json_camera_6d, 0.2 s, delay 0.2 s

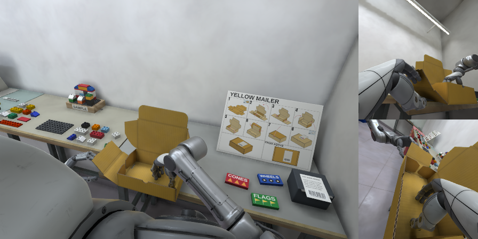R -62 239 812, -5 86 51, -76 -36 53, 50, tips 13 17 134, 25 84 135, 6 83 135, -12 84 132. L -330 198 815, 95 20 24, -17 98 -13, 49, tips 13 -18 134, 24 -82 135, 6 -84 135, -11 -85 131. Base. Camera 1437, 6 -86 -50
{"right": {"position": [-0.062, 0.239, 0.812], "rotation": [-0.642, 0.362, -0.676, -0.765, -0.364, 0.532], "gripper": 0.050, "thumb": [0.013, 0.017, 0.134], "index": [0.025, 0.084, 0.135], "middle": [0.006, 0.083, 0.135], "ring": [-0.012, 0.084, 0.132]}, "left": {"position": [-0.330, 0.198, 0.815], "rotation": [0.259, -0.086, -0.962, -0.173, 0.976, -0.134], "gripper": 0.049, "thumb": [0.013, -0.018, 0.134], "index": [0.024, -0.082, 0.135], "middle": [0.006, -0.084, 0.135], "ring": [-0.011, -0.085, 0.131]}, "base": [0.000, 0.000, 0.000]}

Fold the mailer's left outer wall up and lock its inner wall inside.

{"right": {"position": [-0.061, 0.250, 0.817], "rotation": [-0.642, 0.355, -0.680, -0.765, -0.359, 0.535], "gripper": 0.035, "thumb": [0.014, 0.023, 0.134], "index": [0.025, 0.085, 0.135], "middle": [0.006, 0.084, 0.136], "ring": [-0.012, 0.084, 0.132]}, "left": {"position": [-0.273, 0.157, 0.818], "rotation": [0.175, 0.108, -0.979, -0.356, 0.933, 0.039], "gripper": 0.050, "thumb": [0.014, -0.018, 0.134], "index": [0.025, -0.086, 0.135], "middle": [0.007, -0.083, 0.135], "ring": [-0.011, -0.086, 0.131]}, "base": [0.000, 0.000, 0.000]}
